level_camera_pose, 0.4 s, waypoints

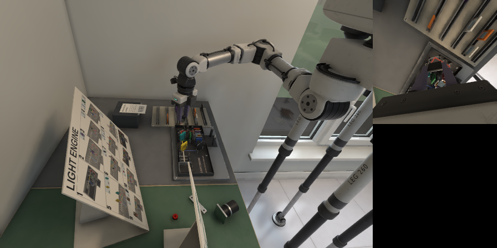R 31 486 701, 0 100 1, 64 0 77, 35. Base. Camera 1389, 6 60 80, 100 -10 0
R508621425500600501564500577035 B500500500

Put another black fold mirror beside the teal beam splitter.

R508627425500600500563500578000
